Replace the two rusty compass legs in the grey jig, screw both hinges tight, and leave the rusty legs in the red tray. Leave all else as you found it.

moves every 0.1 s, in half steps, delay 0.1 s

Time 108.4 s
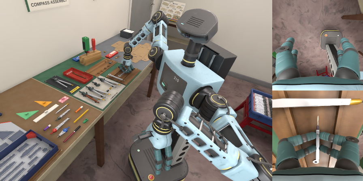C539 R498681539500600500588500453003t519491608i519510609m481510609r481490608e548568534 L529622325499600500460500592112t519566631i519434631m481434631r481566631e593600298

Rr500506496
hold
Ri500495497
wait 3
R503498501
R503496501
hold
R502494499
R502492499
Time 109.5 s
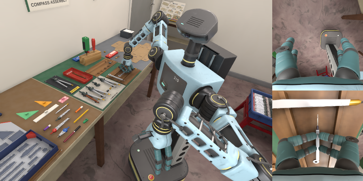C539 R498680539500600500588500453003t519491608i519509608m481510608r481490608e549568534 L529622325499600500460500592112t519566631i519434631m481434631r481566631e593600298

R502488499
R500484500t500501500i500498499m500497499r500503499
R501476502m500497498r500504498
R501472502t500502500i500497499
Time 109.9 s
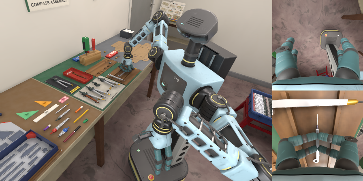C539 R498678539500600500588500453000t519492607i519507607m481508607r481492607e550567533 L529622325499600500460500592112t519566631i519434631m481434631r481566631e593600298

R503468501t500502499m500496497
R502470499
R502478499i500497498
hold
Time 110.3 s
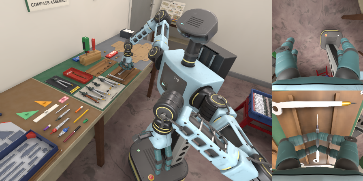C539 R498673539500600500588500453000t519492608i519507608m481508608r481492608e553565532 L529622325499600500460500592112t519566631i519434631m481434631r481566631e593600298

hold
hold
R497496488500510500500m500497498r500504497
R490494473500522500500i500498498
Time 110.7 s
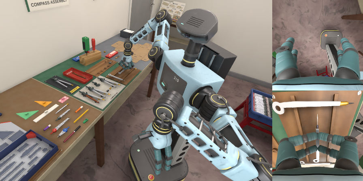C539 R498672538500600500588500452000t519492608i519507608m481508608r481492608e553565531 L529622325499600500460500592112t519566631i519434631m481434631r481566631e593600298

R478488443500544500500t500501499e468478487
R465484416500564500500e452472481
R450484382500582500500i500498499r500503498
R440488358500592500500m500498499e421488489
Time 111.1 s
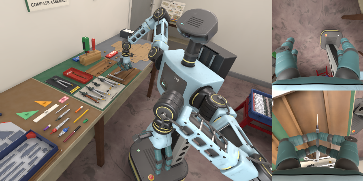C539 R492670526500600501568500427000t519492607i519507607m481508608r481492608e546561529 L529622325499600500460500592112t519566631i519434631m481434631r481566631e592600298

R433494344498598501500i500499499e412510500
R430496340498598501500
R429498339497600502500
R430498340497600502500
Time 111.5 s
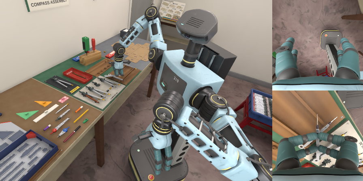C539 R481669500501600502519501402000t519493607i519507608m481508608r481492608e530563528 L529622325499600500460500592112t519566631i519434631m481434631r481566631e592601298

R434500345498600504500e379558490
R437500355498596504500e383558478
R448504382498584504500m500497498e400544467
R460506409495566503500e425524460
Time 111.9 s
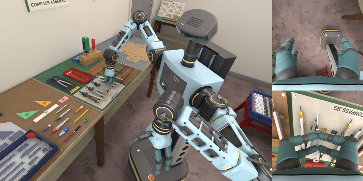C539 R470670476501600502464502407000t519493607i519508608m481508608r481492608e510572524 L529622325499600500460500592112t519566631i519434631m481434631r481566631e593600298

R476508444497544502500e453512471
R488506470497524502500e475506483
hold
hold
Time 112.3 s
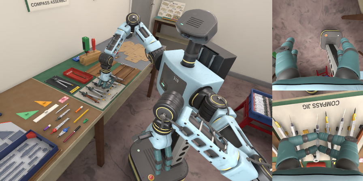C539 R467671468500600501447501416000t519493607i519507608m481508608r481492608e503573520 L529622325499600500460500592112t519566631i519434631m481434631r481566631e593600298

hold
hold
R505504504
R507510507
R507516507
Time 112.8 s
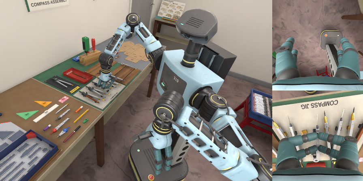C539 R467671469500600500446500416000t519493607i519507608m481508608r481492608e504574521 L529622325499600500460500592112t519566631i519434631m481434631r481566631e593600298

R504520507
R503522505
R502520503
R503518501
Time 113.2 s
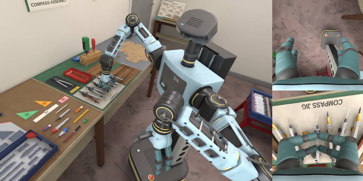C539 R468675470500600500447500415000t519493607i519507608m481508608r481492608e502575521 L529622325499600500460500592112t519566631i519434631m481434631r481566631e593600298

R503514501
R501512502i500498499
R501508502
Rr500502499
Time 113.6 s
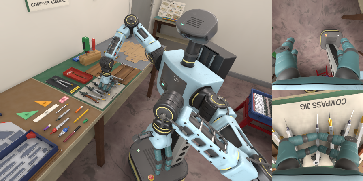C539 R468677470500600500447500415000t519493607i519507607m481508608r481492607e501576520 L529622325499600500460500592112t519566631i519434631m481434631r481566631e593600298

R501506502i500499499
hold
Rm500498499
R501500502500500500500
hold
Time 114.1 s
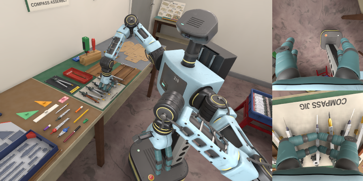C539 R468677470499600501447500415000t519493607i519507607m481508607r481492607e501576520 L529622325499600500460500592112t519566631i519434631m481434631r481566631e593600298

hold
hold
hold
R501500502499500498500t500499501i500501501m500500501r500500501
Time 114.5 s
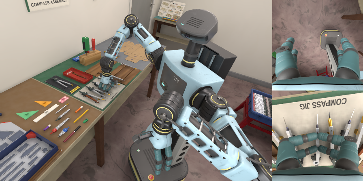C539 R468677470499600501447500415000t519493607i519507607m481508607r481492607e501575520 L529622325499600500460500592112t519566631i519434631m481434631r481566631e593600298

Rm500500501
R503500501m500499500
R503502501499502498500t500501500i500499499m500498499r500502499
Rt500501499i500498498m500497498
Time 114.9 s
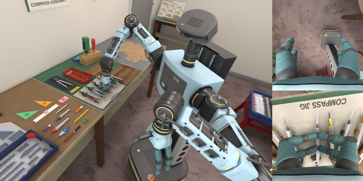C539 R468677470500600500446500416000t519492608i519507608m481508608r481492607e501576520 L529622325499600500460500592112t519566631i519434631m481434631r481566631e593600298

R503502501t500502499i500497498m500496498r500503499
hold
Ri500498499
Rt500500501i500501501m500499500r500501501
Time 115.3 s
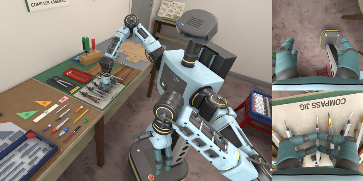C539 R468677469500600500446500416000t519493607i519506607m481508608r481492607e501576520 L529622325499600500460500592112t519566631i519434631m481434631r481566631e593600298

hold
hold
Rt500501499i500499499m500498499r500502499
R503502501i500497498m500496498r500504498
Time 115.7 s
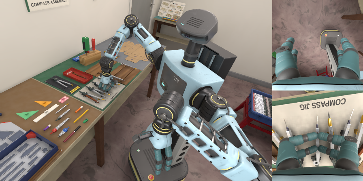C539 R468677469500600500446500416000t519493608i519507608m481508608r481492607e501576520 L529622325499600500460500592112t519566631i519434631m481434631r481566631e593600298

R504500500
Rt500502499
Rt500500501i500500501m500498499r500501500
hold
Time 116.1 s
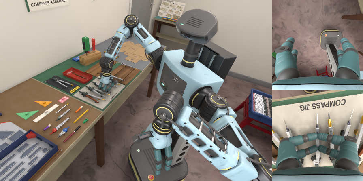C539 R468677469500600500446500416000t519493608i519506607m481508608r481492608e501576520 L529622325499600500460500592112t519566631i519434631m481434631r481566631e593600298

Rt500501500i500499500m500497499r500502499
Rt500502499i500497498m500496498r500504498
hold
Rm500496497r500505497
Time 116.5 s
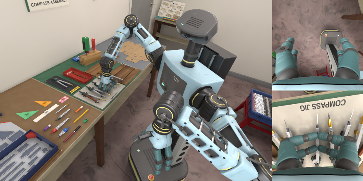C539 R468677469500600500446500416000t519494608i519506608m481508609r481492609e502576520 L529622325499600500460500592112t519566631i519434631m481434631r481566631e593600298

Ri500497498
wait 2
R501500502
R501502502
hold
R503502501t500502499
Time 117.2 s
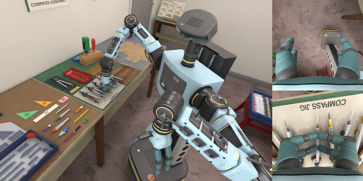C539 R468678469500600500446500416000t519494608i519506608m481508609r481492609e501576520 L529622325499600500460500592112t519566631i519434631m481434631r481566631e593600298

R503504501
hold
hold
hold
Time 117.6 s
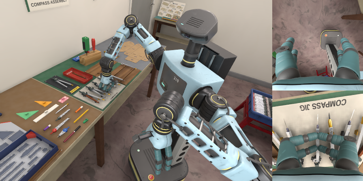C539 R468678469500600500446500416000t519494608i519506607m481508609r481492609e501576520 L529622325499600500460500592112t519566631i519434631m481434631r481566631e593600298

R501500502
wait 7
Rt500501499i500498498
Rt500498500i500501499m500499498r500502498
Rt500493501i500506501m500503500r500497500
Rt500491502i500509502m500506501r500494501
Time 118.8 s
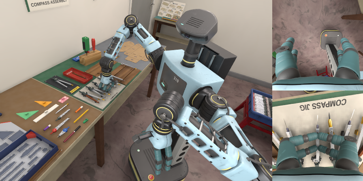C539 R468678469500600500446500416000t519492608i519508607m481508608r481492608e501576520 L529622325499600500460500592112t519566631i519434631m481434631r481566631e593600298

Rm500507501r500493501
hold
Rt500499500m500502500e500508504
Ri500500501e506534525
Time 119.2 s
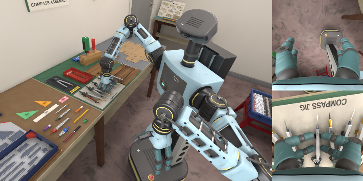C539 R468678470500600500446500416014t519485609i519515609m481515609r481486609e501576520 L529622325499600500460500592112t519566631i519434631m481434631r481566631e593600298

R502498499t500501500i500499500e511564543
R503498501498498501500e516586551
Re518590546
R501500502e517584537
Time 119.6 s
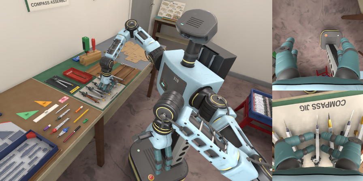C539 R468678469500600499447500415012t519486609i519514609m481515609r481485609e504588528 L529622325499600500460500592112t519566631i519434631m481434631r481566631e593600298

R501500502e513570525
R501496502e508546512
R502492503
R505482508
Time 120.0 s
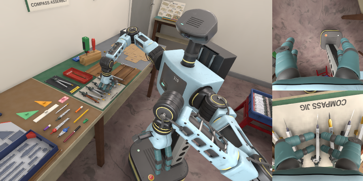C539 R468677469500600499447500415012t519486609i519514609m481515609r481485609e506598532 L529622325499600500460500592112t519566631i519434631m481434631r481566631e593600298

R511472517
R520464535
R532462558500498500500
R545470588500496500500e624668523
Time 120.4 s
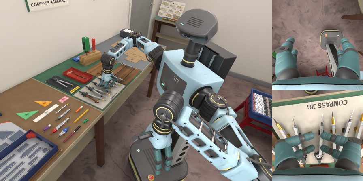C539 R470672474500600499447499415012t519486609i519514609m481514609r481485609e515613537 L529622325499600500460500592112t519566631i519434631m481434631r481566631e593600298

R560480616502496499500e646642508
R570492638e660590504
R576498648504498500500e666554495
R579500652504496500500
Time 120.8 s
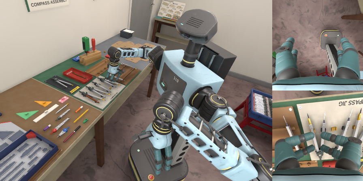C539 R480669495500600498449498414012t519486609i519514609m481514609r481485609e542633538 L529622325499600500460500592112t519566631i519434631m481434631r481566631e593601298

R579500652
R577500653506494498500
R576500651e609508463
R576500648503494498500
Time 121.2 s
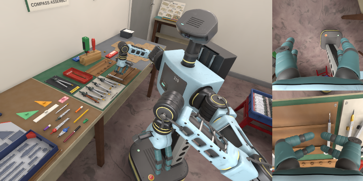C539 R493670520500600499451499413012t519486609i519514609m481514609r481485609e565636533 L529622325499600500460500592112t519566631i519434631m481434631r481566631e592600298

R575500647
R573500639502496499500
R565500627503496501500
R553502604
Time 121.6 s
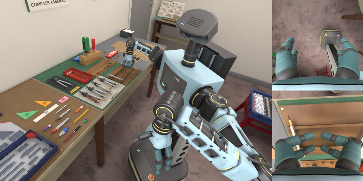C539 R505670543500600498453498412012t519486609i519514609m481514609r481485609e576635528 L529622325499600500460500592112t519566631i519434631m481434631r481566631e593600298

R538506578504496500500
R523506547
R509506525
R504502509
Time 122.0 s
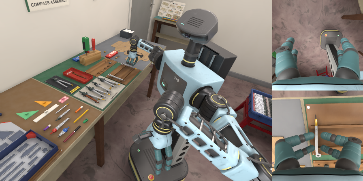C539 R510671554500600499454499411012t519486609i519514609m481514609r481485609e579633527 L529622325499600500460500592112t519566631i519434631m481434631r481566631e593600298

hold
hold
R500500500
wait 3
R500508500
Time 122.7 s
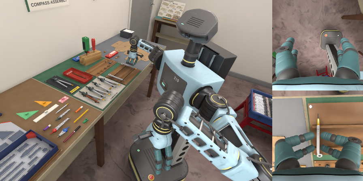C539 R510671554500600500454500411012t519486609i519514609m481514609r481485609e579633527 L529622325499600500460500592112t519566631i519434631m481434631r481566631e593600298

R497516499
R499524498
R499524498
R500524500
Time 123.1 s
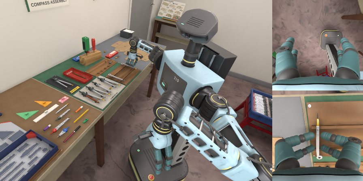C539 R509674554500600500454500411012t519486609i519514609m481514609r481485609e579634527 L529622325499600500460500592112t519566631i519434631m481434631r481566631e593600298

R501520502e497518492
R501518502e495524489
R502514499e494528487
hold
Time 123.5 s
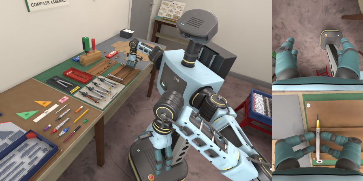C539 R509677554500600500454500411012t519486609i519514609m481514609r481485609e578637525 L529622325499600500460500592112t519566631i519434631m481434631r481566631e592600298

hold
hold
Rt500505500i500495500m500495500r500505500
hold
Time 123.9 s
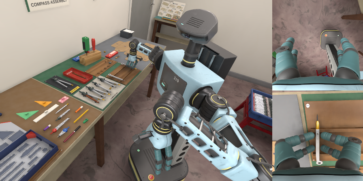C539 R509678554500600500454500411011t519487609i519513609m481514609r481486609e578638525 L529622325499600500460500592112t519566631i519434631m481434631r481566631e592601298

Rt500505500i500495500m500495500r500505500
Rt500505500i500495500m500495500r500505500
Rt500501498i500498498m500498498r500502498
Rt500502497i500496496m500496496r500504496
Rt500503496i500494494m500494494r500506494
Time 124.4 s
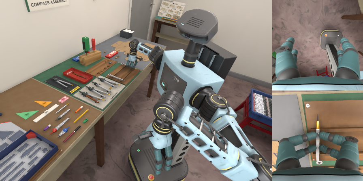C539 R509678554500600500454500411003t519491609i519510610m481510610r481489610e578638525 L529622325499600500460500592112t519566631i519434631m481434631r481566631e592601298

hold
Rt500501500i500498499m500498499r500503499
Rr500501500
hold
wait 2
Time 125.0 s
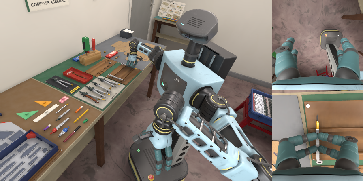C539 R509677554500600500454500411000t519492607i519508607m481508607r481492607e578638525 L529622325499600500460500592112t519566631i519434631m481434631r481566631e592601298

hold
R501502502
R501500502
R501496502
R500490500t500501500i500498500m500498500r500502500
R500484500i500498499m500497499r500503499
R500476500t500502499i500497498
R502472499t500503499i500496498m500496498r500504498
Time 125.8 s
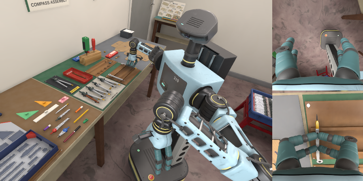C539 R509675554500600500454500411000t519492608i519507607m481508608r481492608e578638526 L529622325499600500460500592112t519566631i519434631m481434631r481566631e592601298

R502472499m500495497r500505497
R502478499t500503498i500495497
R501486502m500495496r500505496
R501492502
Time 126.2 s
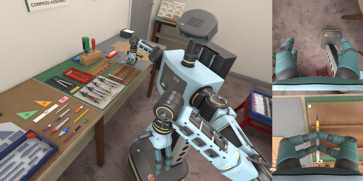C539 R509671554500600500454500411000t519493608i519507608m481508608r481492608e577637526 L529622325499600500460500592112t519566631i519434631m481434631r481566631e592601298

hold
hold
hold
R495498489
R489496476i500496497r500504497
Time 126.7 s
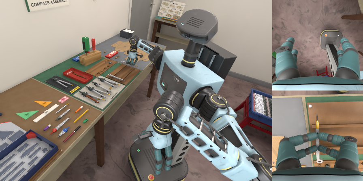C539 R509671554500600500454500411000t519493608i519507608m481508608r481492608e577637527 L529622325499600500460500592112t519566631i519434631m481434631r481566631e592601298

R475494450500498500500t500502498m500496497
R463492424500496500500
R447492396498494501500
R438494374498494501500i500497498
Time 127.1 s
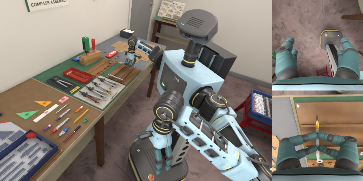C539 R504670543500600500456501410000t519493608i519507608m481508608r481492608e574638527 L529622325499600500460500592112t519566631i519434631m481434631r481566631e592601298

R431496359498494501500t500502499
R427496354498494501500
R425498351498494501500e406482542
R427498350498494501500e389470545
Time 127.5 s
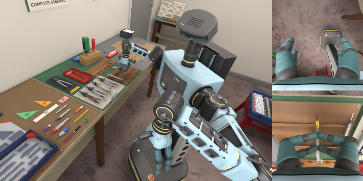C539 R491669519500600501459501409000t519493608i519507608m481508608r481492608e562640532 L529622325499600500460500592112t519566631i519434631m481434631r481566631e592600298

R427500350498494501500e372462542
R428498351497492502500e355460529
R431498359
R438500371496494500500
